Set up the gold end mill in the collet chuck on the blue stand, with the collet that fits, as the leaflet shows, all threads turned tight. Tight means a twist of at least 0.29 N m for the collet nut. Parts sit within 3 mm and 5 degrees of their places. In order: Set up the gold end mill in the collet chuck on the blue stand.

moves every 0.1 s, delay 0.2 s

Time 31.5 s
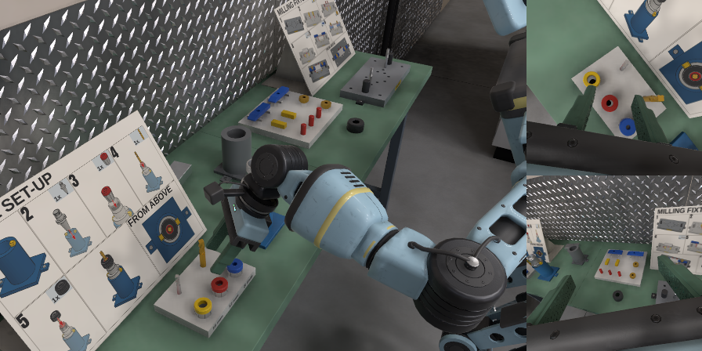C537 R614583570409540506507501600110e726598594 L478662400449585488477500597049e564625356

L499511495
L500505498
hold
L500500500
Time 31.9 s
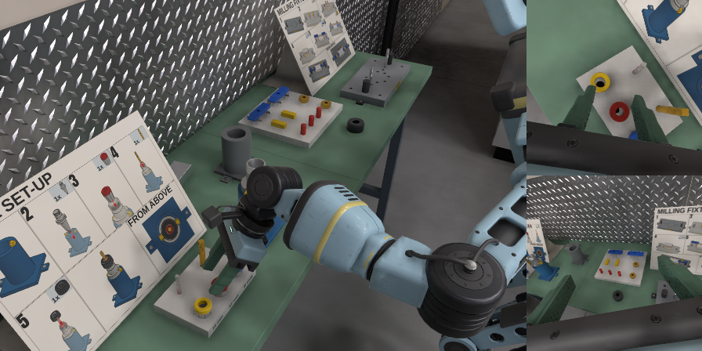C537 R614583570409540506507501600110e726598594 L477670397450585486472500596049e565627356

hold
hold
L501502503
L502504506500500501500
L502509510499500501500
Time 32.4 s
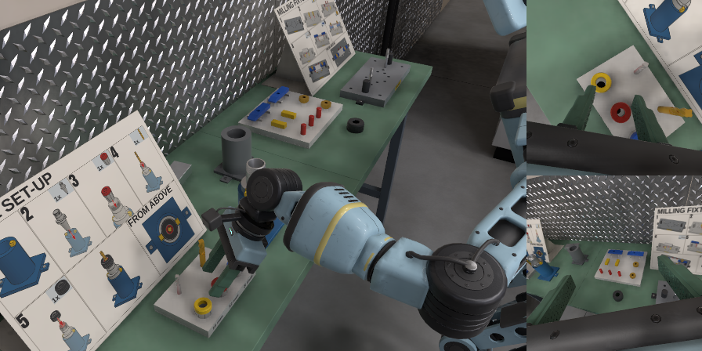C537 R614583570409540506507502600110e726598594 L477670397450585486472500596049e565627355

L502512512
L502513510
L502512506
L501510502
